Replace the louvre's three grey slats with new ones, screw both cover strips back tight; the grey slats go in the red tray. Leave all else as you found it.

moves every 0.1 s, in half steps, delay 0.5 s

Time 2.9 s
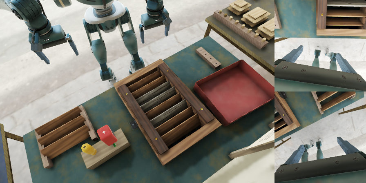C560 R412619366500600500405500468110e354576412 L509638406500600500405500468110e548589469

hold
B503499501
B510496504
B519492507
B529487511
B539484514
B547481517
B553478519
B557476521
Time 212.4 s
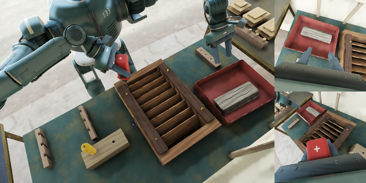C560 R486619350569571490486499401042e393584304 L581641370529582451414500449056e557607471

R592500550500510500500
R588498548500510500500
R582498546499510497500
R565502536499508497500
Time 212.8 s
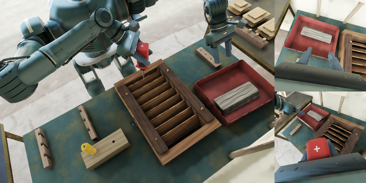C560 R506618361568571484477499403042e418578313 L581641370529582451414500449056e557607471

R542504524
R524502511500502500500
R511502505
hold
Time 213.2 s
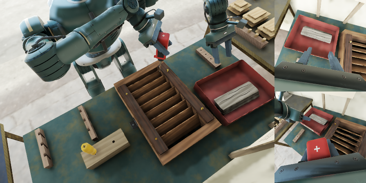C560 R524619372567571478470499405042e438576327 L581641370529582451414500449056e557607471

hold
hold
R500498500
hold
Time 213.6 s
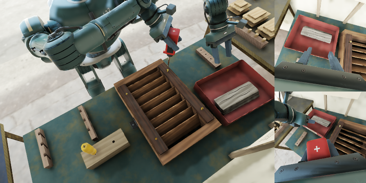C560 R531620375566571477467499405042e443577333 L581641370529582451414500449056e557607471

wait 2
R496512502
R492524504
R496524502
R504520498
R503522499
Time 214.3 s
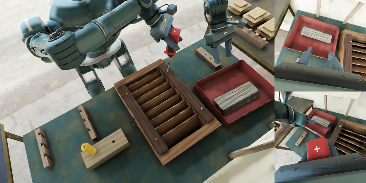C560 R531620375566571477468499405042e444577333 L581641370529582451414500449056e557607471

R497524501
R497526501
R500528500
hold
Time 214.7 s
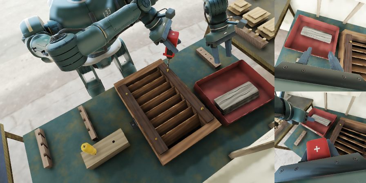C560 R531625376566571477468499405042e444579332 L581641370529582451414500449056e557607471

hold
hold
R500528500
R500528500
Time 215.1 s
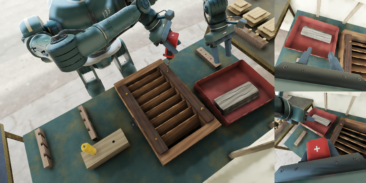C560 R530625376567570477468500405042e444579332 L581641370529582451414500449056e557607471

hold
R501528498
R501528498
R500528500
